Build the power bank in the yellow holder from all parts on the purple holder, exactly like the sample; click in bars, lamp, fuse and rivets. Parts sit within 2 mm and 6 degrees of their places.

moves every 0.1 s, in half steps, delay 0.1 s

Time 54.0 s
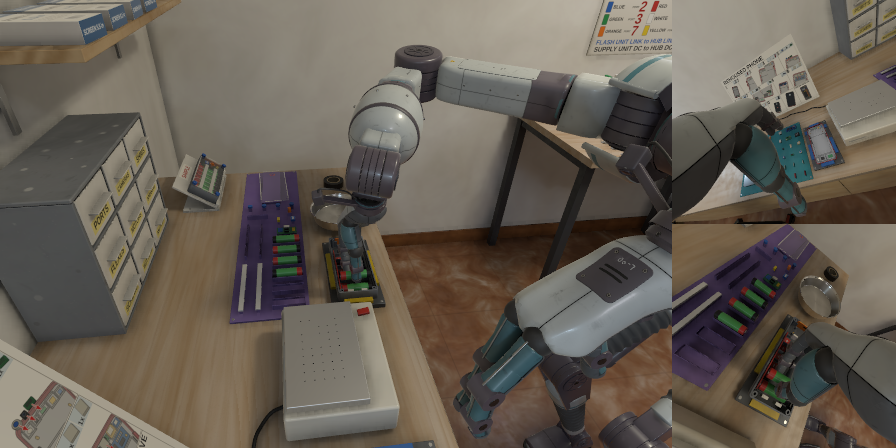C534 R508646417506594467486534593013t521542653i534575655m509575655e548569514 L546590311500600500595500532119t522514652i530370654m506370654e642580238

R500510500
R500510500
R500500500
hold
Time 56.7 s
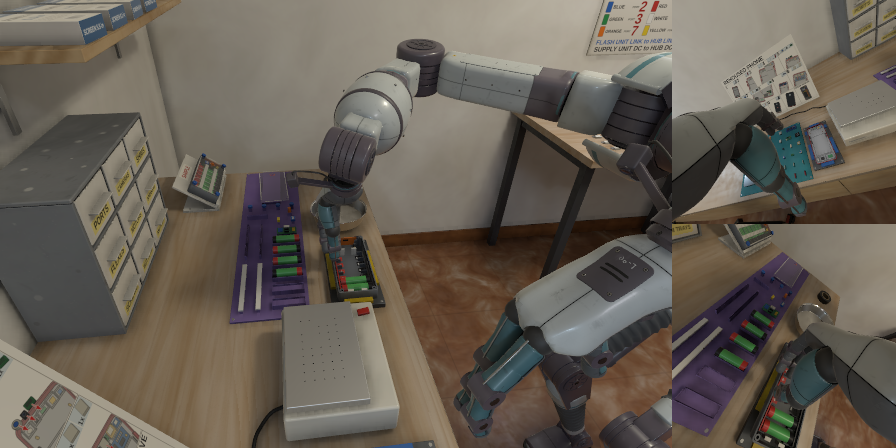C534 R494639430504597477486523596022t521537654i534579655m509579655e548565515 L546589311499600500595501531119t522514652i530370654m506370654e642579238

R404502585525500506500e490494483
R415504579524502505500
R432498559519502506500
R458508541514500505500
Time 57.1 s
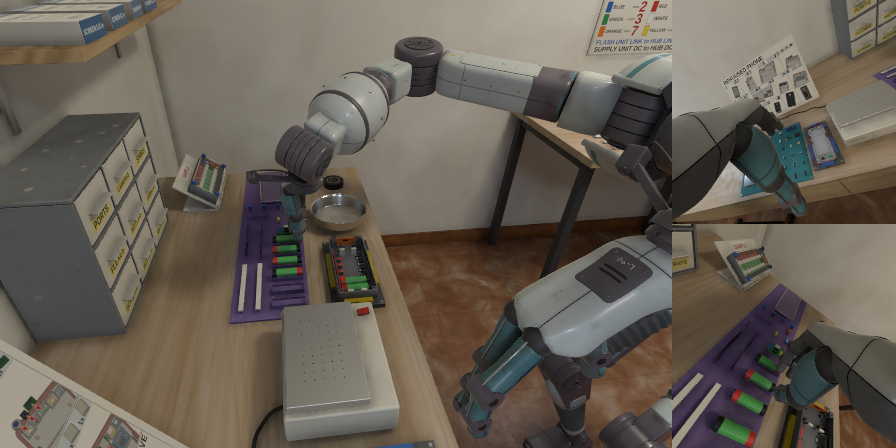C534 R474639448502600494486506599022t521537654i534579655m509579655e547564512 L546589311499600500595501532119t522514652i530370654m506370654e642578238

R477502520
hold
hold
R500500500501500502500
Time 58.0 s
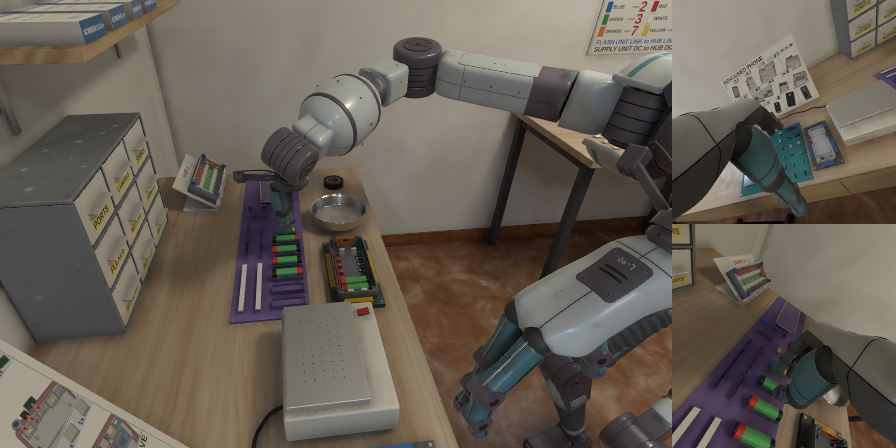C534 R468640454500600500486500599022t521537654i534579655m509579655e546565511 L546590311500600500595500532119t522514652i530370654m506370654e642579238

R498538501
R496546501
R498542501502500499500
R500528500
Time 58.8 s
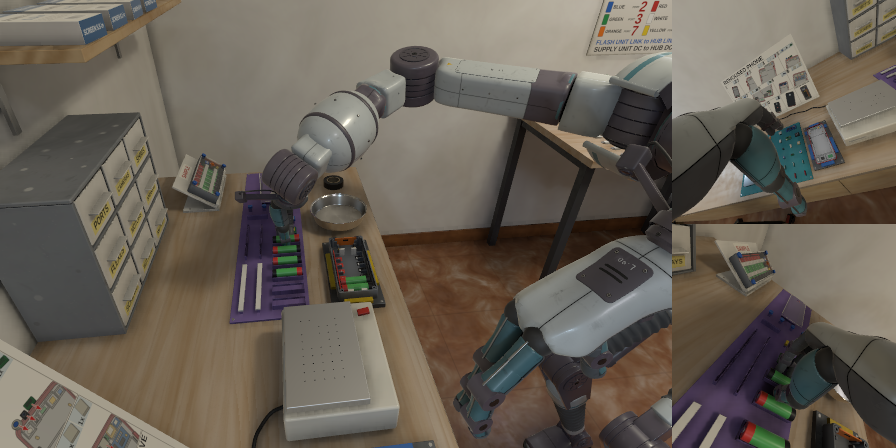C534 R467650454500600501486499599022t521537654i534579655m509579655e545570509 L546590311500600500595500532119t522514652i530370654m506370654e642579238

Rt500503500i500497500m500498500
Rt500506500i500494500m500495500
Rt500506500i500494500m500495500
Rt500503500i500499500m500499500
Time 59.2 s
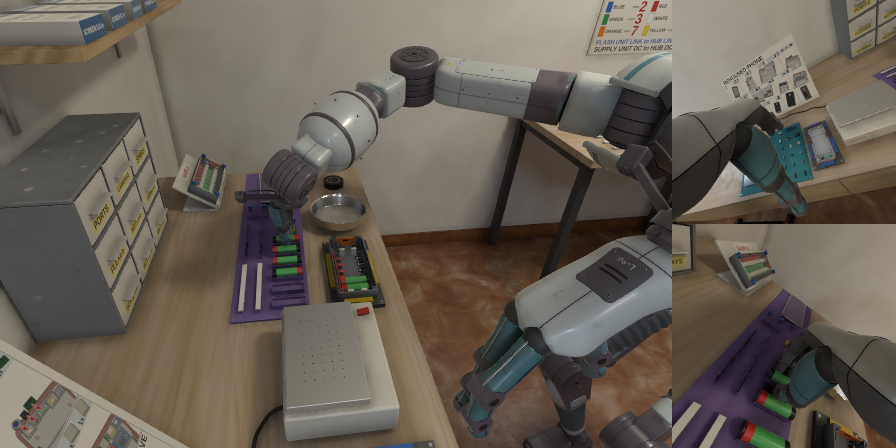C534 R467650454500600501486499599017t521539654i534576655m509577655e545570509 L546590311500600500595500532119t522514652i530370654m506370654e642579238

Rt500505498i499496498m500498498
Rt501509497i499494498m500496498
R500498500t501512496i499492497m500494497
R500482500e501488502
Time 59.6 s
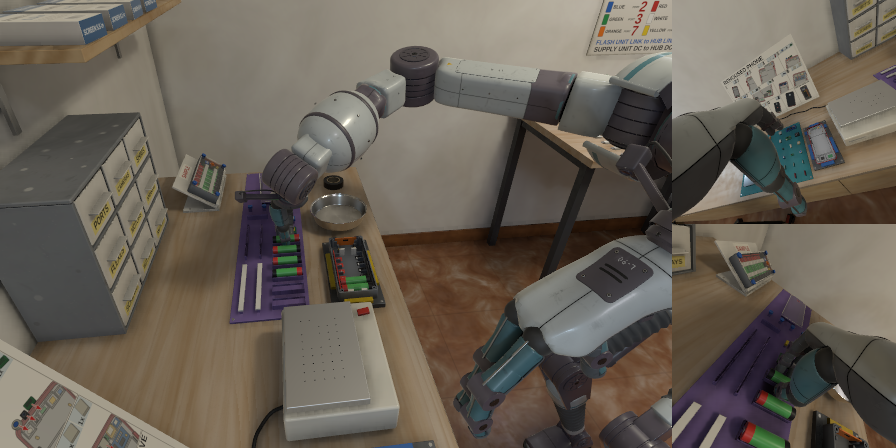C534 R467650454500600501486499599014t521541653i534575655m509576654e545570509 L546590311500600500595500532119t522514652i530370654m506370654e642579238

R502464499498496501500e505476506
R506448495493484500500i499494498m499495498
R513444490486468498500
R522462486478450491500
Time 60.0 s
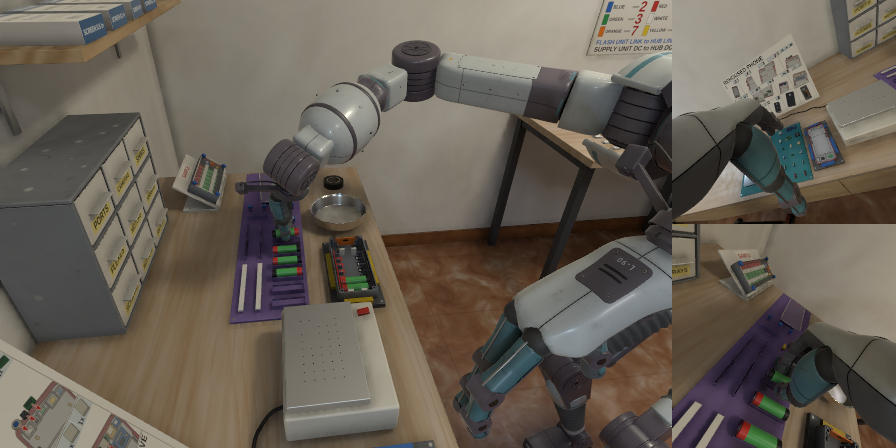C534 R467644453500600499482501598013t521541653i534574654m509575654e547566511 L546590311500600500595500532119t522514652i530370654m506370654e643579238

R527480482473436488500
R529494478472426483500e551498567
R529496476474424482500
R528496474478422481500
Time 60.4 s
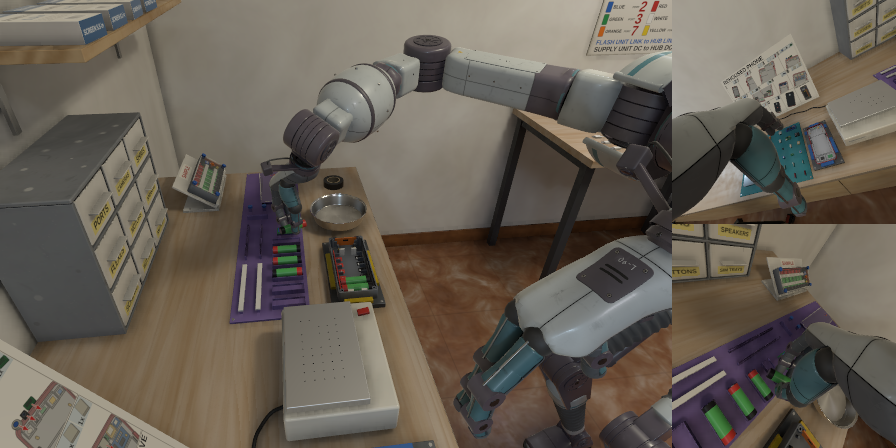C534 R474639448515598484439522576013t521541653i534574655m509575654e557565526 L546590311500600500595500531119t522514652i530370654m506370654e643579238

R528498471484420482500
R530500470488418484500e516500518
R532500466492418486500
R534500465496418491500
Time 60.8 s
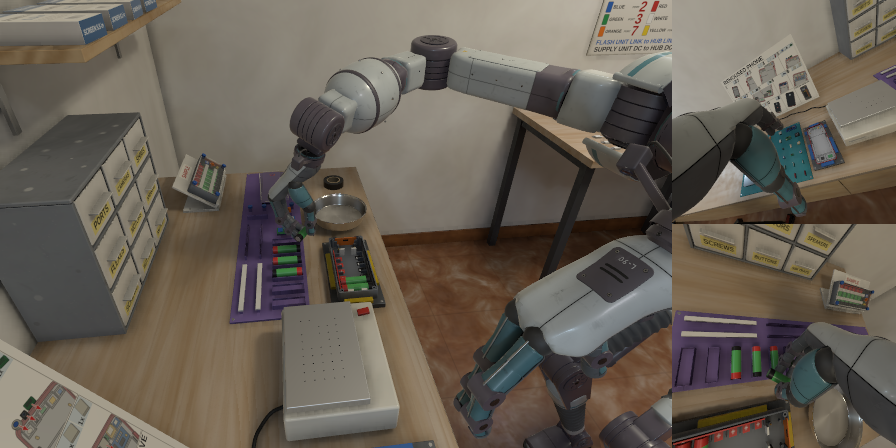C534 R480638443533594488414535536013t521541653i534574655m509575654e560566530 L546590311500600500595500532119t522514652i530370654m506370654e643579238

R535502464498418494500
R536500465499418498500e502500503
R539500466497418502500
R540500467494418509500
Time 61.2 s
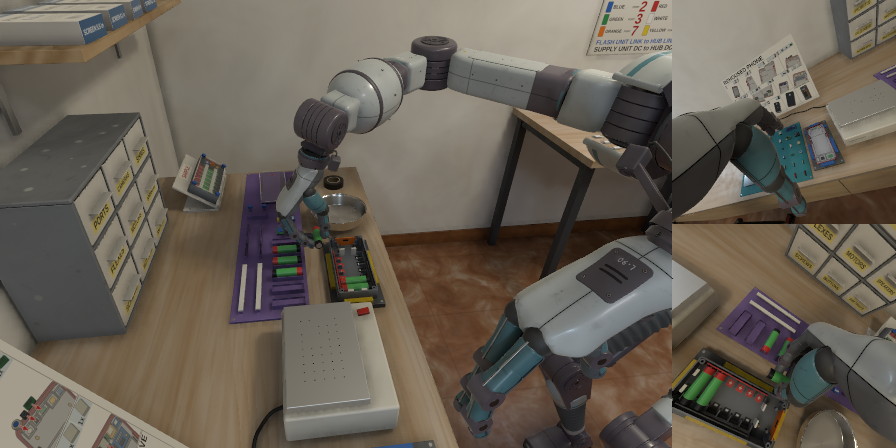C534 R488638437538592509410540482013t521541653i534574655m509575654e560566530 L546590311500600500595500532119t522514652i530370654m506370654e643579238

R542502469488420514500
R541502472482422519500e535512536
R539500476474424522500
R540502480465428524500
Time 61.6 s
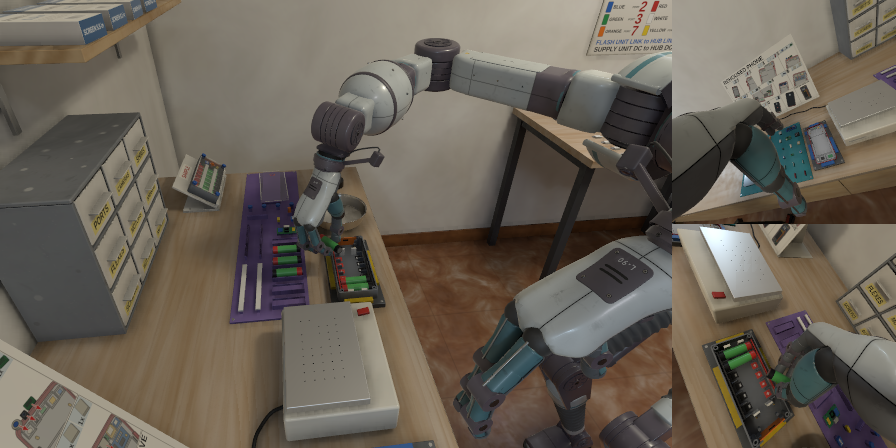C534 R496638431520596521432528432013t521541653i534574655m509575654e564568534 L546590311500600500595500531119t522514652i530370654m506370654e643579238

R538506484458432521500
R532506489456440515500
R526506491456446511500
R521506492456450508500
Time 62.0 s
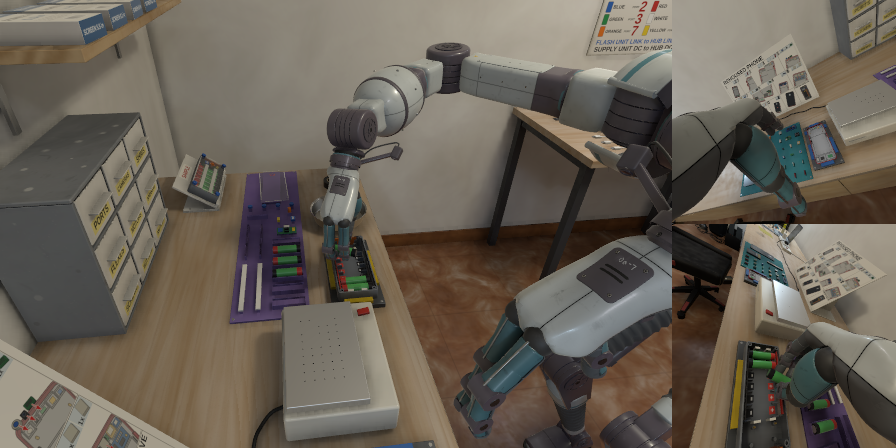C534 R503638427499600499471499404013t521541653i534574655m509575654e574573544 L546590311500600500595500531119t522514652i530370654m506370654e643578238

R518508491457452502500
R516510491460456500500
R510516493469466498500t502512496
R505518494480480497500
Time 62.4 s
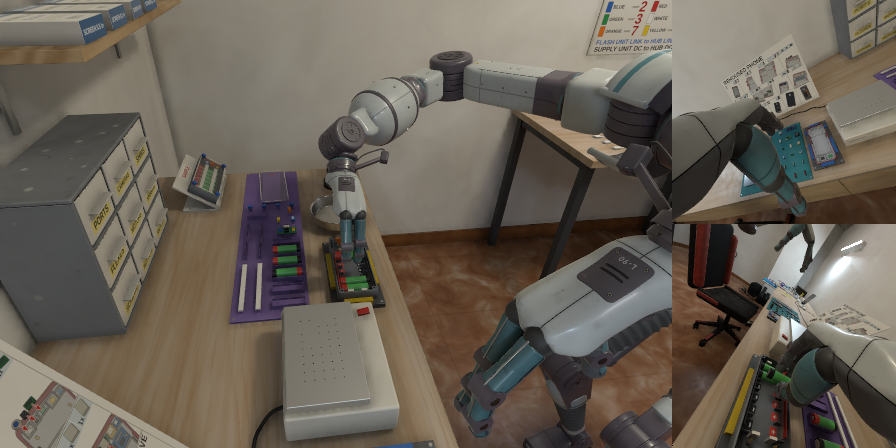C534 R507639424500595470505470405013t521541653i534574655m509575654e577580546 L546590311500600500595500532119t522514652i530370654m506370654e643578238

R503512498
hold
hold
Re497494500
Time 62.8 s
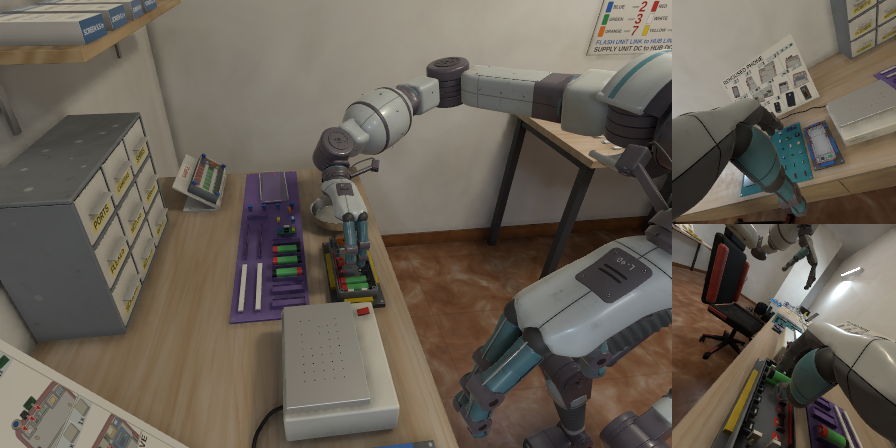C534 R508641423504592462513462408013t521541653i534574655m509575654e576583545 L546590311500600500595500532119t522514652i530370654m506370654e643578238

hold
hold
hold
hold
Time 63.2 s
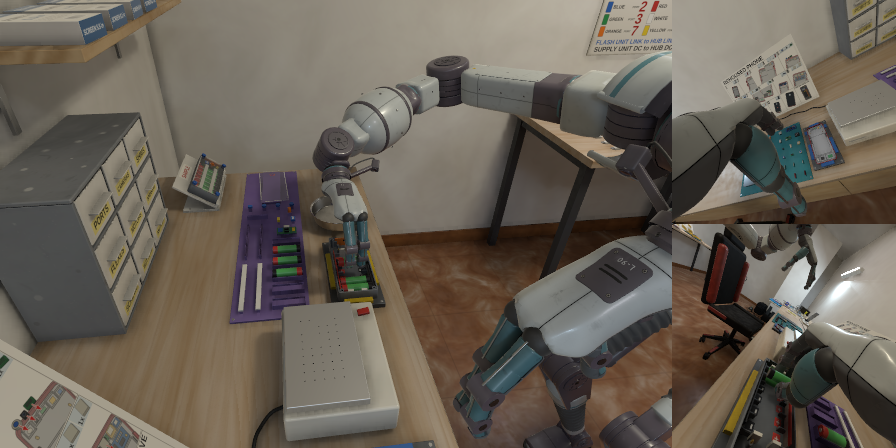C534 R508641423505593462512462408013t521541653i534574655m509575654e576582545 L546590311500600500595500531119t522514652i530370654m506370654e643579238

R502508499
R500516497
R500522497500500503500
R500520497500502503500
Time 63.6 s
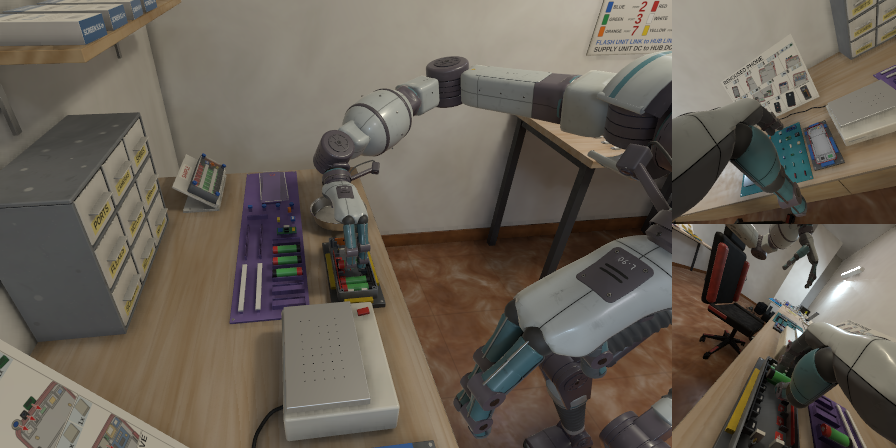C534 R508644422505593462512462408013t521541653i534574655m509575654e575582545 L546590311500600500595500532119t522514652i530370654m506370654e643579238

R502512499
hold
hold
hold
R500504500
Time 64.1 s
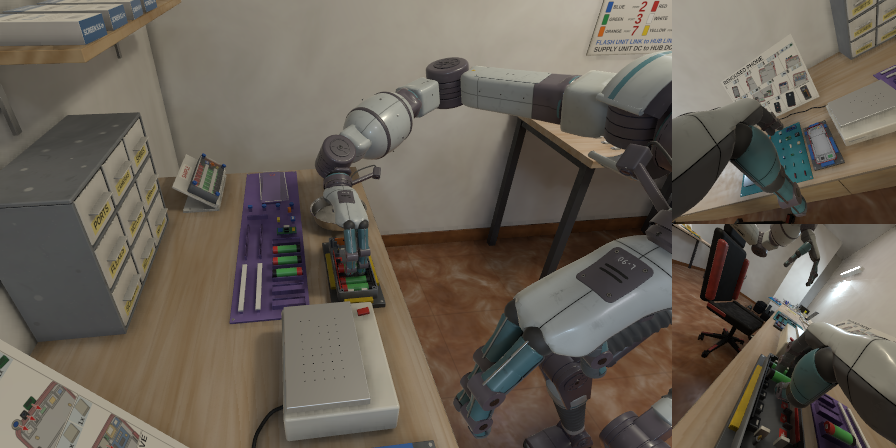C534 R508646422503592462512462408013t521541653i534574655m509575654e576583545 L546590311500600500595500532119t522514652i530370654m506370654e643579238

R500508500
R500510500t503512497
R500510500
R500500500
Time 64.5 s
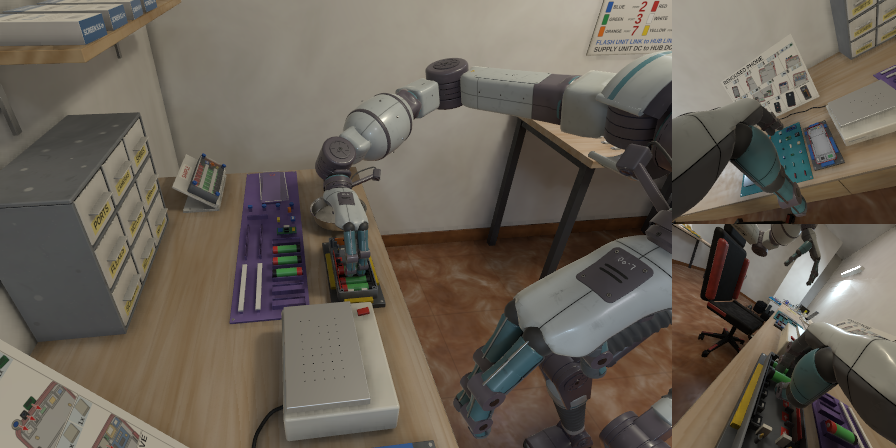C534 R508647422503592462512462408013t521541653i534574655m509575654e576584544 L546590311500600500595500532119t522514652i530370654m506370654e643579238

hold
hold
hold
hold
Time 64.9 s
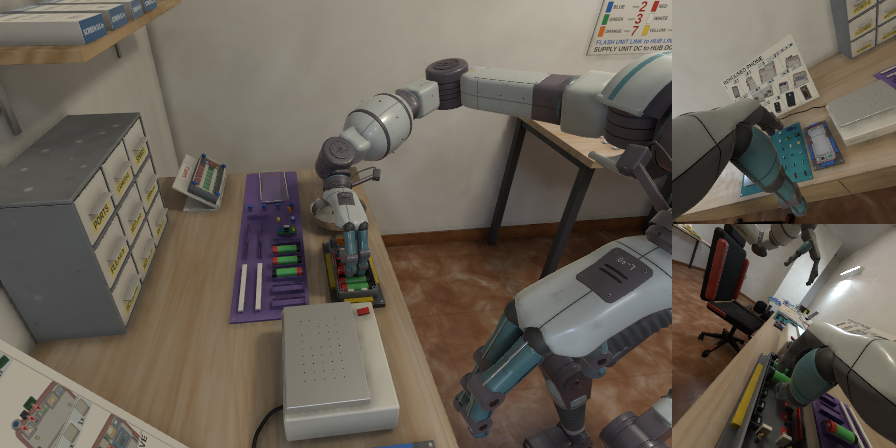C534 R508647422503592462512462408013t522541653i534575655m509575654e576584544 L546590311500600500595500532119t522514652i530370654m506370654e643579238

hold
Rt502509498i499494499m500496499
Rt501504499i499498499m500499499
Rt500499500i500500499m500501500
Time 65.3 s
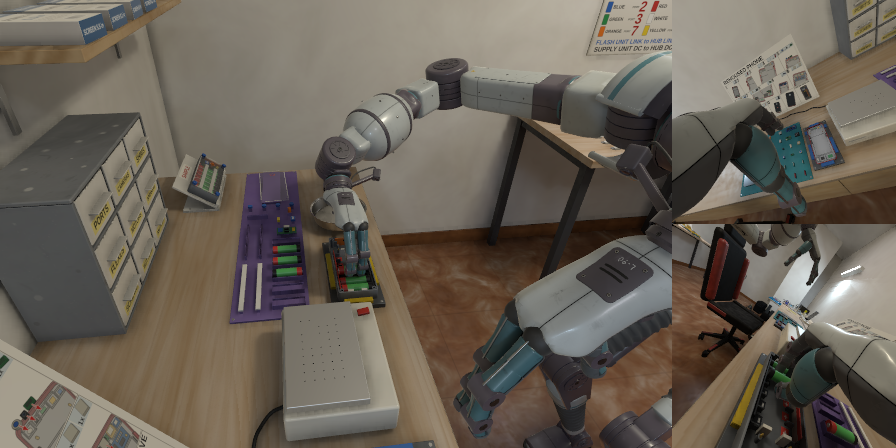C534 R508647422503592462512462408014t522541653i534575655m509575654e576584544 L546590311500600500595500532119t522514652i530370654m506370654e643579238

Ri500501500
Ri500501500m500501500
Rt500499500i500501500m500501500
Ri500502500m500502500
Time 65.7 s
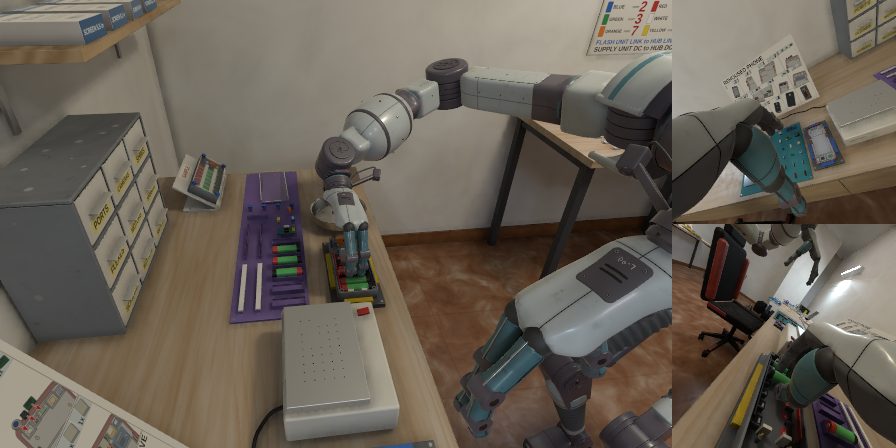C534 R508647422503592462512462408017t522539653i534576655m509577654e576584544 L546590311500600500595500532119t522514652i530370654m506370654e643579238

Rm500501500
R500498500t500499500i500502500
R500486500
R497470500t500499500m500501500
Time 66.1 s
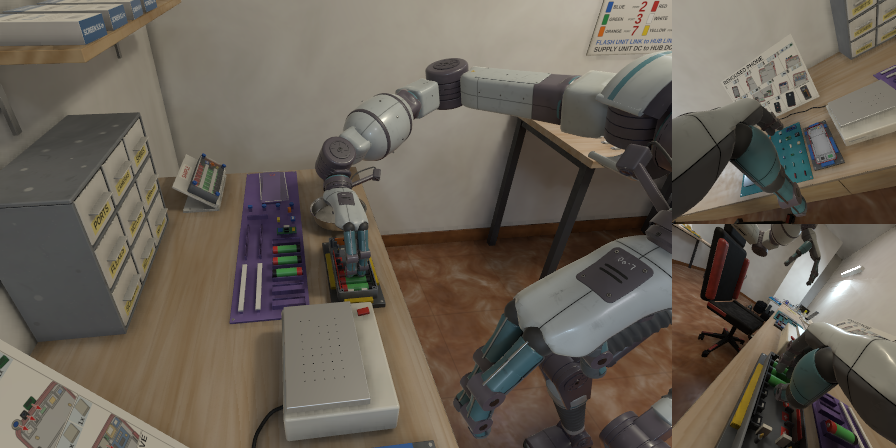C534 R508647422503593462512462408019t521539653i534578655m509578654e576584544 L546590311500600500595500532119t522514652i530370654m506370654e643579238

R470460500510500500500
R437462500521500502500
R405476497530498503500e431480442
R385492497535498504500e413476421
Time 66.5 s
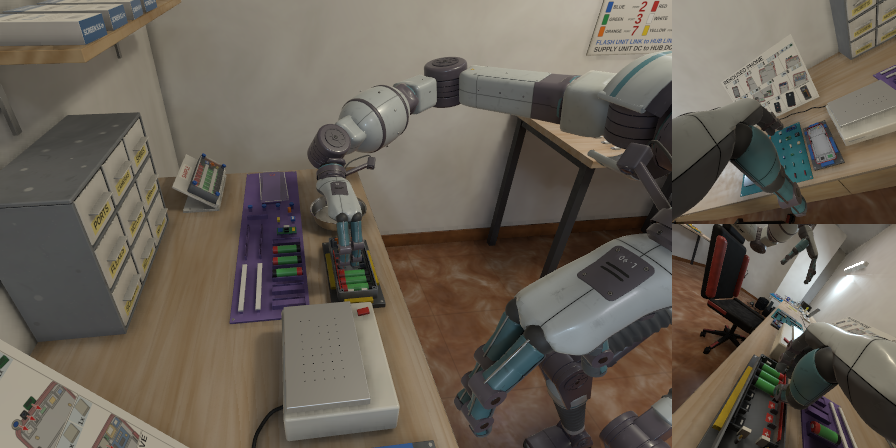C534 R502640422503595468512468406021t521538653i534579654m509579654e572582542 L547589311499600500595501532119t522514652i530370654m506370654e643579238

R382500496538500504500e415476414
R392500499535500504500e422476413
R419498499528500504500
R447500500518500504500
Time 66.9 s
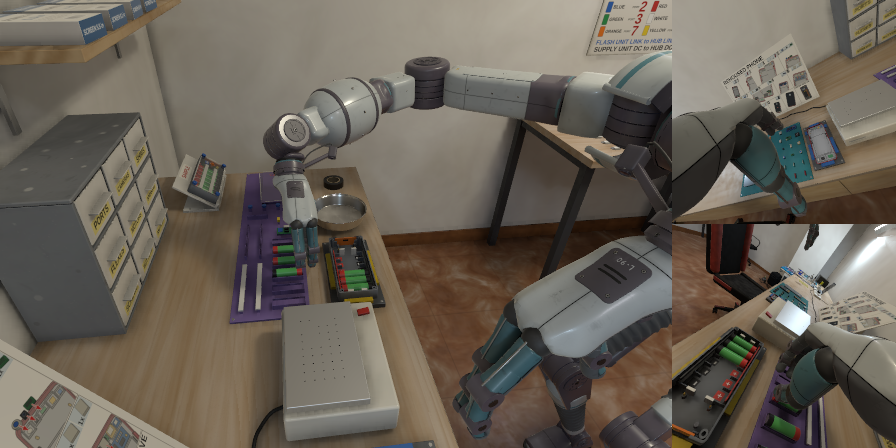C534 R479639422501600491514491401021t521538653i534579654m509579654e556577525 L546590311500600500595500532119t522514652i530370654m506370654e643578238

R473500500510500503500
hold
hold
hold
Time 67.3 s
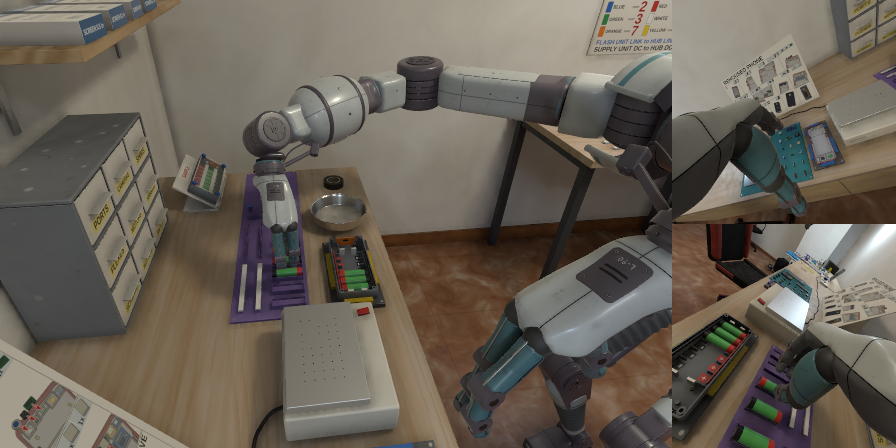C534 R472639423500600500514500401021t521538653i534579654m509579654e551576518 L546590311500600500595500532119t522514652i530370654m506370654e642579238

hold
R500510500
R500522500
R498538501
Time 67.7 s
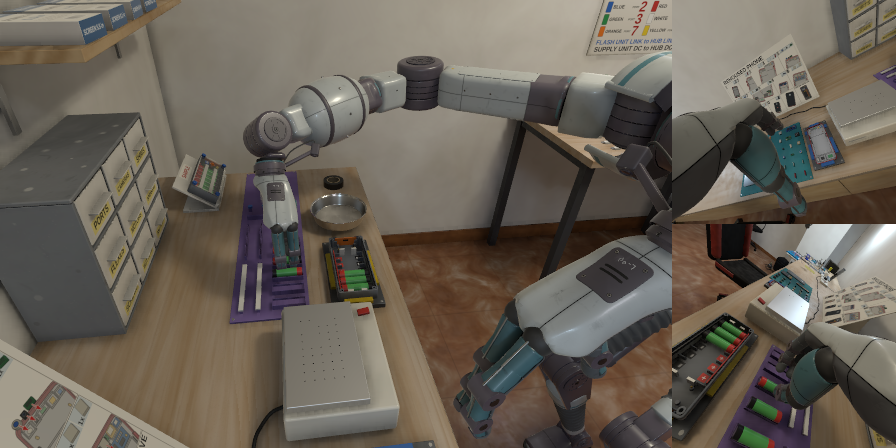C534 R472640423499600500514500401021t521538653i534579654m509579654e551576518 L546590311500600500595500532119t522514652i530370654m506370654e643579238

R498546501
R498542501
R500528500e498504497
R500512500
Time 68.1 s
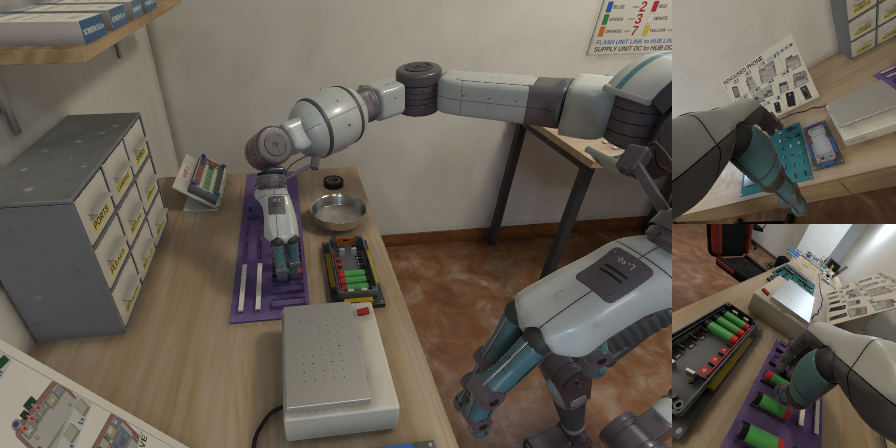C534 R472648423500600500514500401021t521538653i534579654m509579654e550580518 L546590311500600500595500532119t522514652i530370654m506370654e643579238

hold
hold
hold
Rt500502500i500499500m500499500
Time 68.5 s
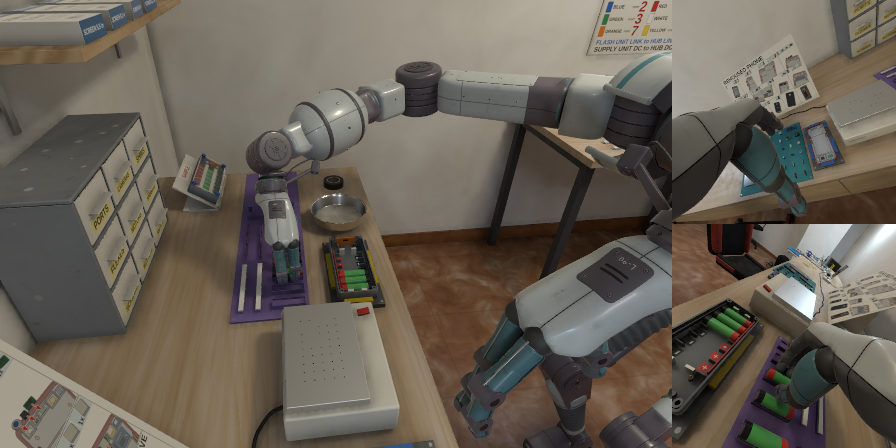C534 R472650423500600500514500401021t521538653i534579654m509579654e550580517 L546590311500600500595500532119t522514652i530370654m506370654e643579238

Rt500505500i500495500m500495500
hold
Rt500504500i499495500m500495500
Rt500503499i499499499m500499499
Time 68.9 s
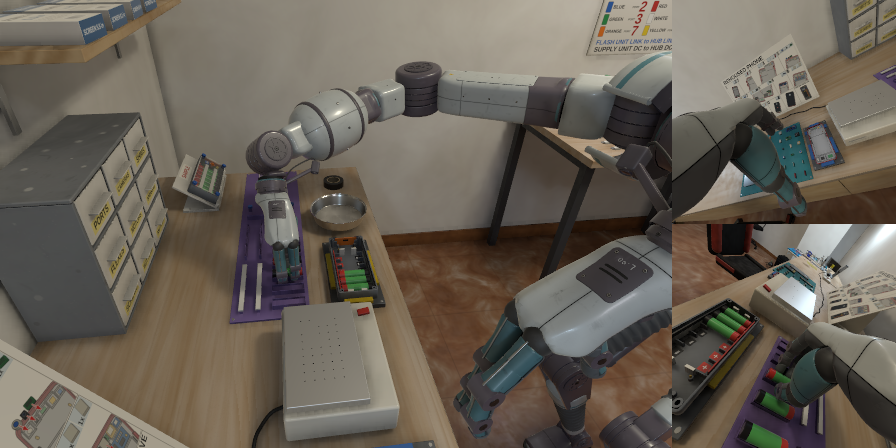C534 R472650423500600500514500401016t521540653i534576655m509576655e550579517 L546590311500600500595500532119t522514652i530370654m506370654e643579238

R500502500t501507498i499497499m500498499
Rt501512496i499496498m499496498
Ri499495499
R500498500t501511497i499494498m500494498
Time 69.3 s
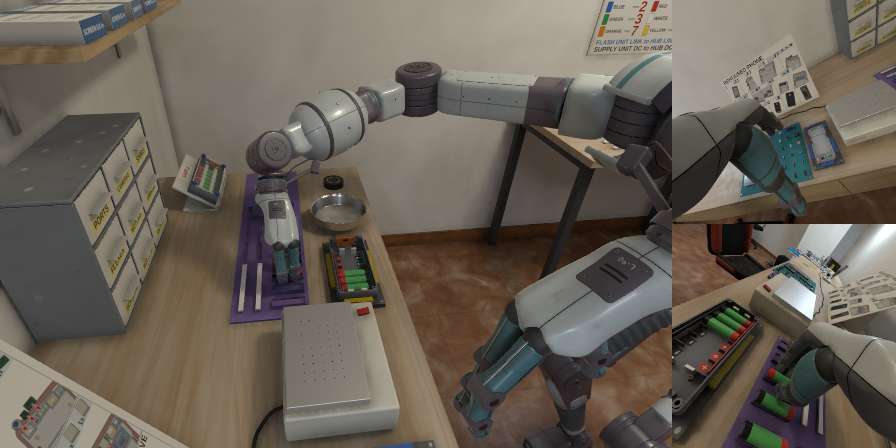C534 R472650423500600500514500401014t522541653i534576655m509576654e550580517 L546590311500600500595500532119t522514652i530370654m506370654e643579238

R500484500
R502466499503504500500
R507448500507516500500
R514444499513532500500
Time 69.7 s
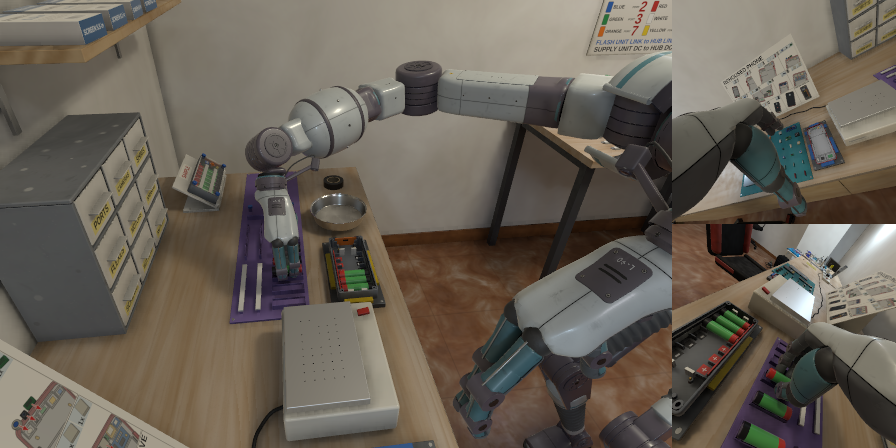C534 R472647423499600500513500401013t521542653i533575654m510575654e551578518 L546590311500600500595500532119t522514652i530370654m506370654e643579238

R519458498522550499500e518448524
R522478496528564497500
R523492498530572493500
R526498498527574490500
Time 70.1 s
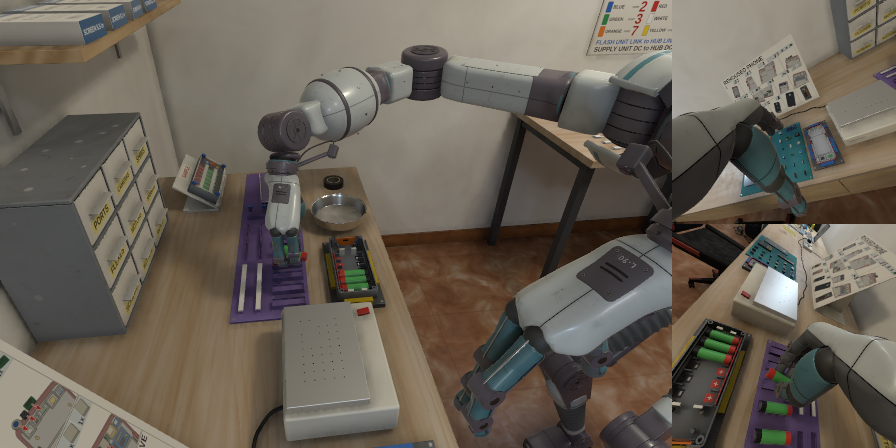C534 R475638423503599514481515403013t521542653i533575654m510575654e553569522 L546589311500600500595500532119t522514652i530370654m506370654e643578238

R524498499523576488500e496464491
R524498502519580488500e493468488
R525498504513582488500e498476494
R529498506509584488500e503480500
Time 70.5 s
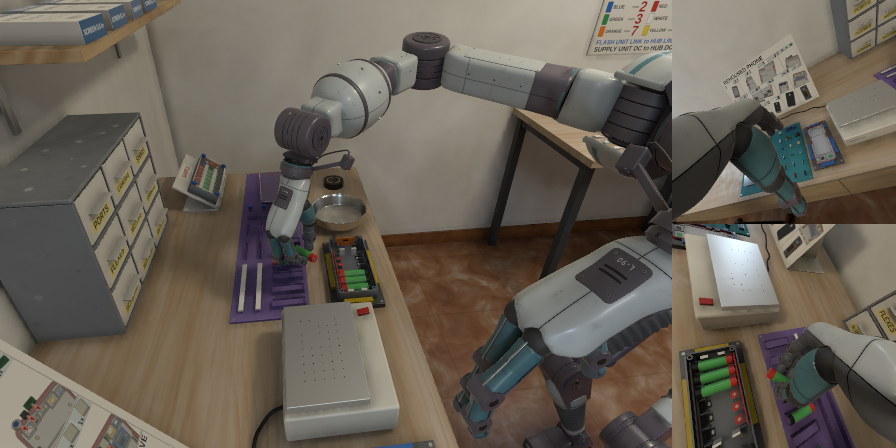C534 R481638424522594524436533431013t521542653i533575654m510575654e553562520 L546590311500600500595500532119t522514652i530370654m506370654e643579238

R529498508504584492500e506482508
R529500508502584496500
R532502509500584497500
R532498509500586500500e512492513
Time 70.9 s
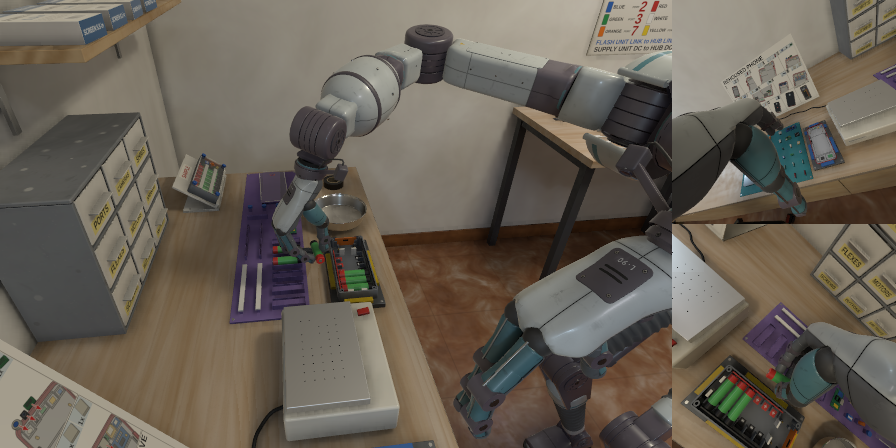C534 R488638425539592509411540480013t521542653i533575654m510575654e554559522 L546590311500600500595500531119t522514652i530370654m506370654e643579238

R534500509501586502500
R536500508501584502500
R536502508503584500500e504498505
R536504508503584500500e500494500
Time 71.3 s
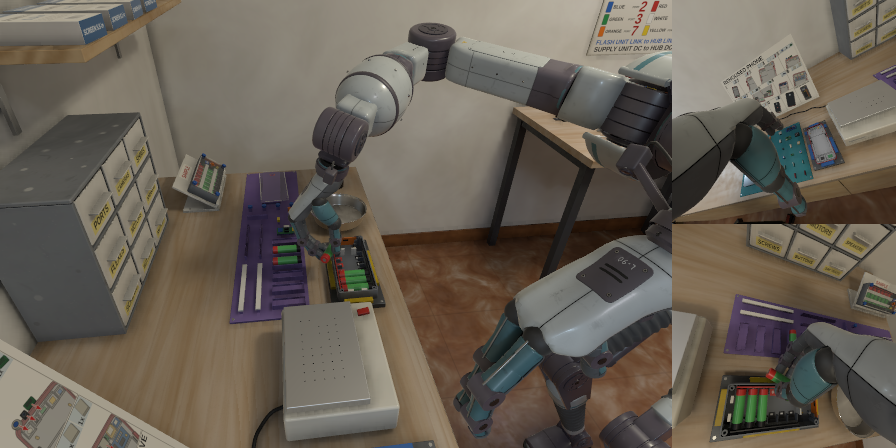C534 R495638426536592484415539535013t521542653i533575654m510575654e556559525 L546590311500600500595500531119t522514652i530370654m506370654e643579238

R536502505504584502500e494492492 Le502496499
R539504506506584501500e492494489
R538504504507580500500e487496482
R532504503507574500500e486494481
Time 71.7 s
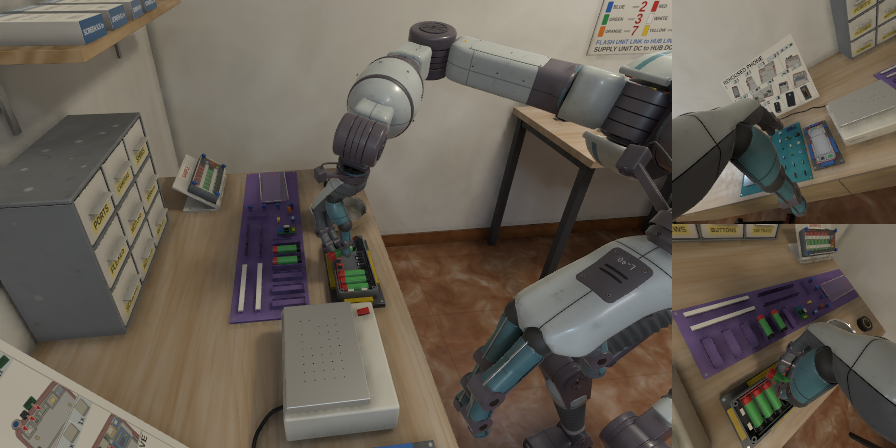C534 R502638427519593468450537578013t521542653i533575654m510575654e556558524 L546590311500600500595500532119t522514652i530370654m506370654e643578238

R526510501504554499500
R514514499503532498500
R507514500502514496500
hold
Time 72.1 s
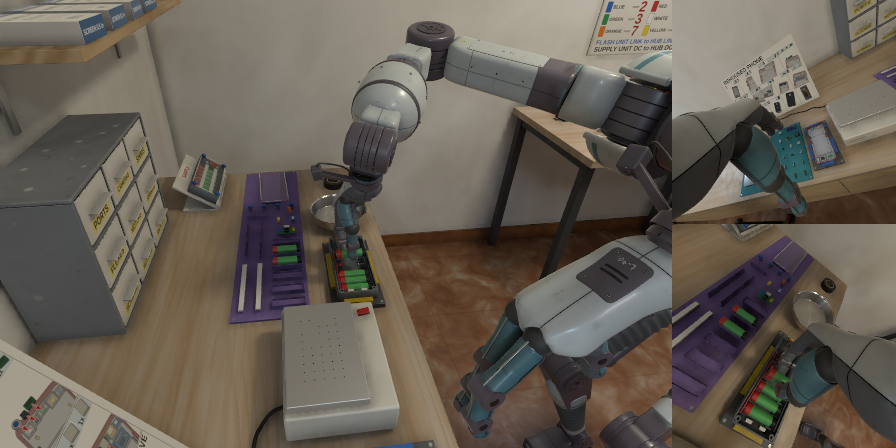C534 R507641428505594466486534593013t521542653i533575654m510575654e554558521 L546590311500600500595500532119t522514652i530370654m506370654e643578238

hold
R502498499500500500500
hold
hold
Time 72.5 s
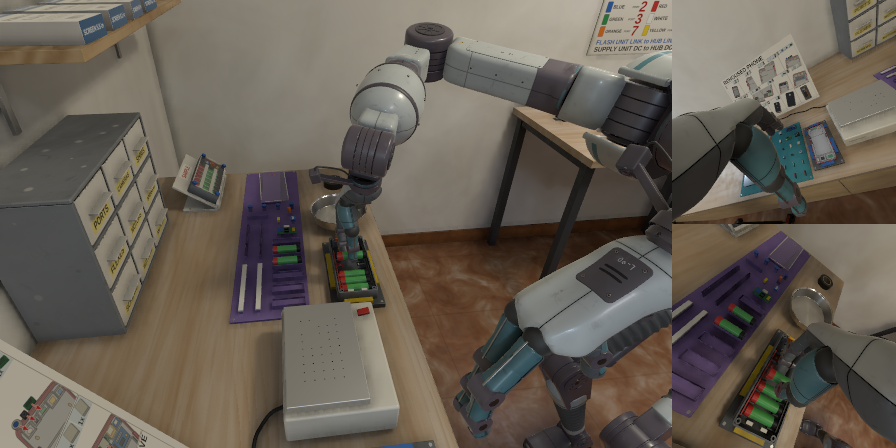C534 R507641428505594466487534593013t521542653i533575654m510575654e554558521 L546590311500600500595500532119t522514652i530370654m506370654e643578238

hold
R500508500
R500516500
R500522500
